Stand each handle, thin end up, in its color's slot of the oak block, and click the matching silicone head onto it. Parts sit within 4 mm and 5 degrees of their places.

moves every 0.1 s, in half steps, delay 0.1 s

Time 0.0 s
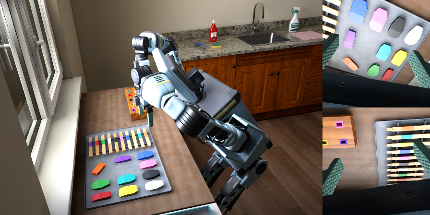C529 R469659615500600500540500408110e503629679 L474670525500600500539500408110e522641471

hold
R500496500 L500496500e492506498
R502484500e506484499 L502484500e482512498
R502470500e508470500 L502470500e475508501
R502458500500500502500e509458498 L502456500e476498505
R500448500e509452496 L500446500500500502500e484484509
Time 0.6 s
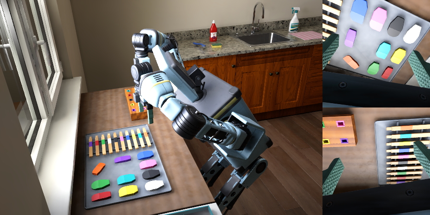C529 R469654615499600500540500408110e504626679 L475665525500600500539500408110e519642471

R500448500e509452496 L500450500e494470509
R502454500e507454495 L500454500e502462509
R500458500e507458497 L500458500e505460507
R500460500e504460499 L500460500e505460505
R500462500e504460499 L500462500e505460503
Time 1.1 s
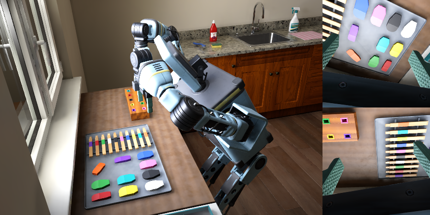C529 R469641615499600499540500408110e506613678 L475651525499600499539500408110e517634473

R500462500e506458499 L500460500e505460505
R500462500e506458499 L500462500e505460505
R500462500e504456499 L500462500e505460505
R498464500e502456498 L498466500e505462503
R496476499e502458502 L498478500500500498500e504468499
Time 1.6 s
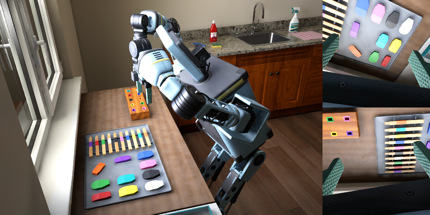C529 R469630615499600499540500408110e508602677 L475640525499600499539500408110e519623474

R496492499500500498500
L498502500
hold
hold
L502496500
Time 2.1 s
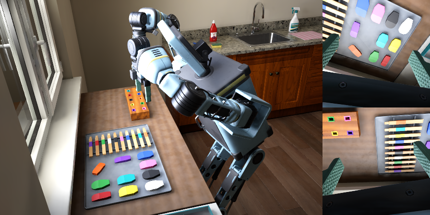C529 R468629615500600500540500408110e507597677 L474639525500600500539499408110e519619474

R498498500500500502460
R474500505494510509460 L506498493
R444500513485520521460 L513498484e518492481
R415496523479528532460 L531498470e538482463
R397490532475536540460 L546498455e558478449
